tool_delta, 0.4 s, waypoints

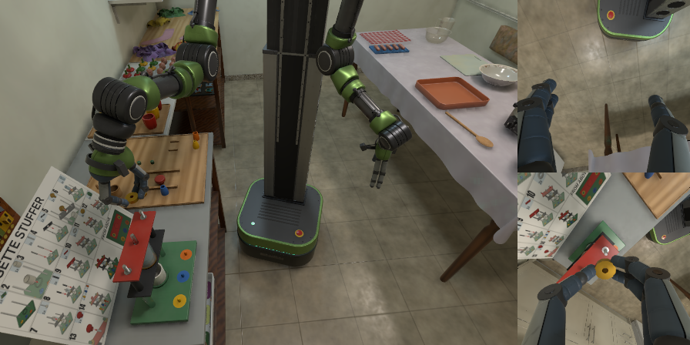R -314 509 438, 1 100 2, 59 -2 80, 19, tips 0 -18 145, 12 18 146, -12 17 146. L 443 786 795, 0 100 0, 26 0 97, 126, tips 0 75 145, 12 -74 147, -12 -74 147. Base. Camera 809, -1 70 71, 100 2 0

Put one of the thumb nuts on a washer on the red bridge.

R504504510500500500485t500514495i500487495m500488496 L501502499500500500500
